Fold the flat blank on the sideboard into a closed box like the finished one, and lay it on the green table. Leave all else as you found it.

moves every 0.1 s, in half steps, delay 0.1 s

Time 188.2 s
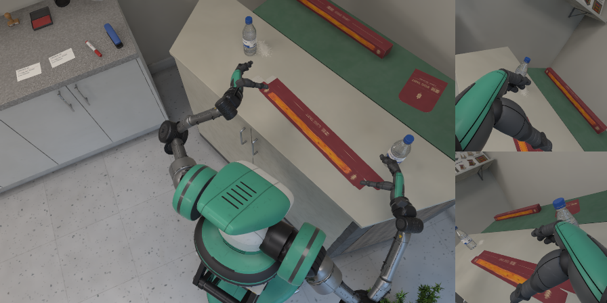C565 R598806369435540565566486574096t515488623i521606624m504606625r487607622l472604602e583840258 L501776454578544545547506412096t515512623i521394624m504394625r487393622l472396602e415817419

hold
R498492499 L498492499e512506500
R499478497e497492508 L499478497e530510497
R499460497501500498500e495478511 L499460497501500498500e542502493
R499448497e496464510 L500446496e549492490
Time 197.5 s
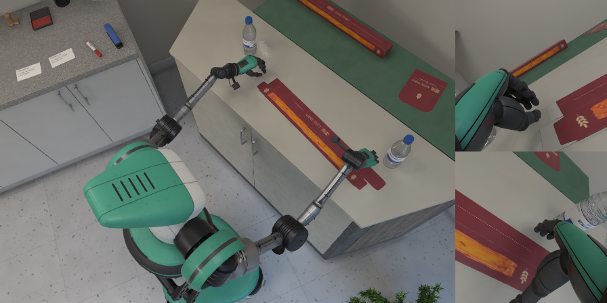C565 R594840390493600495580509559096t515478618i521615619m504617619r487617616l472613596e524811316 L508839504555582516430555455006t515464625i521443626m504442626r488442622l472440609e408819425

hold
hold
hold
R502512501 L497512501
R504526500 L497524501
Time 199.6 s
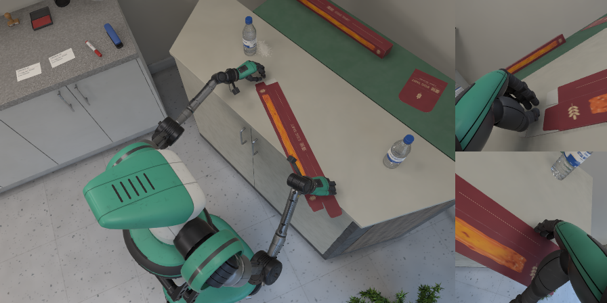C565 R550849367493600498595507530096t515478618i521615619m504616620r487617616l472613596e502840292 L507848505555582516431556455004t515461623i521443626m504442626r488442622l472440609e411820423

R429500482498514503500 Lt498512503
R452502489498510503500
R477502495m501500500 Lt499512502
R493502500499502502500 Lt499512502
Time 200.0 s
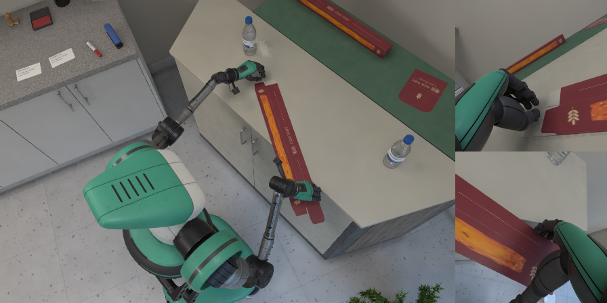C565 R536849363492600499598508521096t515478618i521615619m504616619r487617616l472613596e495844289 L507848505555582516431556455004t515462624i521443626m504442626r488442622l472440609e411820423

Rm500499500 Lt499513502
hold
R499500502
R502496501 L498512499t499513503
R506494501499500497500
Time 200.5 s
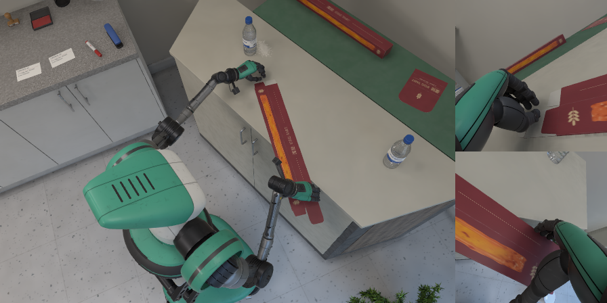C565 R536849363492600498598509520096t515478618i521615619m504616619r487617616l472613596e495844289 L507848505555582516431556455005t515463624i521443626m504442626r488442622l472440609e411820423

R513502501501500491500
R518512502503500488500m500501500 Lt498514503
R516526501503500488500
R509534501503500488500 Lt498515503
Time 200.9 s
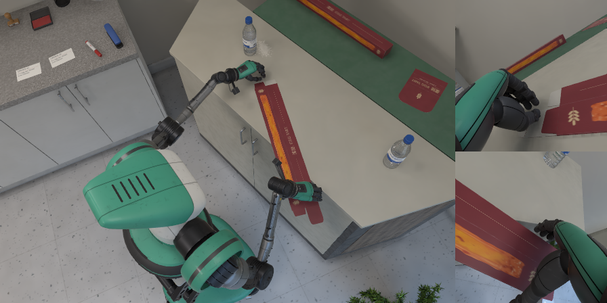C565 R539851363499600500598501520096t515478618i521615619m504616619r487617616l472613596e494844286 L507848505556582516431556455005t515462624i521443626m504442626r488442622l472440609e411820423

R503534502501500491500
R502524501501500494500t500503501i500496502m500497502r500497502l500497502
R503514502t500509504i500491505m500492505r500492505l500492506
R503504502t500512505i500488506m500488505r500488505l500490507 Lt498515503
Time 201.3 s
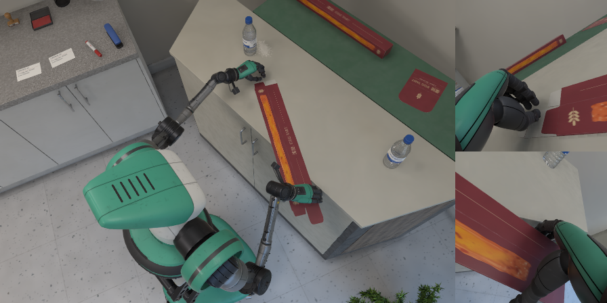C565 R540856363503600501598497520096t515479618i521613620m504615621r488615617l472611597e493845283 L507848505556582516431556455005t515463624i521443626m504442626r488442622l472440609e411820423

R503498502t500509505i500499500m500488504r500488503l501490506
R502496501t500496498i500502499m500489502r500489501l501490505 Lt498516502
R502496501499500497500i500502498m500489500r500493501l500501499
R502494501500500493500m500488500r500500501l500504498
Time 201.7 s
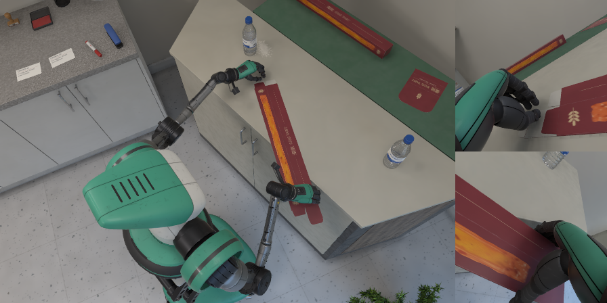C565 R541855363504600501598496520096t515478618i521612621m504597625r488600621l472601604e493845283 L507848505556581516431556455005t515463624i521443626m504442626r488442622l472440609e411820423

R499490502503500488500m500488500e506498487
R499486502503500483500i500501500l500503498
R497486501505500477500t500508503i500499501m500502500l500499500
R497486501505500473500t500513505i500496502
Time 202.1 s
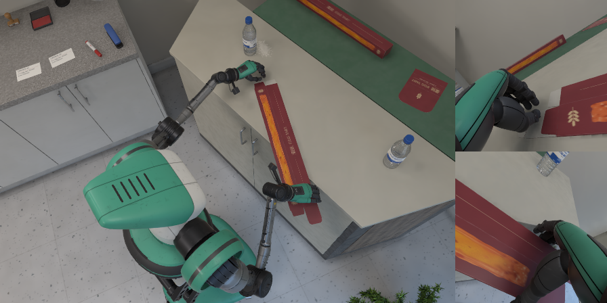C565 R541853363513599502597487520096t515477617i521613620m504589626r487603622l472606601e494844281 L507848505556582516431556455006t515463624i521443626m504442626r488442622l472440609e411820423

R499488502506498471500t500515505i500495502m500501500r500499500l500501499 L498514499
R505488503507498469500t500508502i500496501m500495500
R513488506506496468500t500505502i500497501m500491500
R519490507506494468500t500503501i500498501r500498500
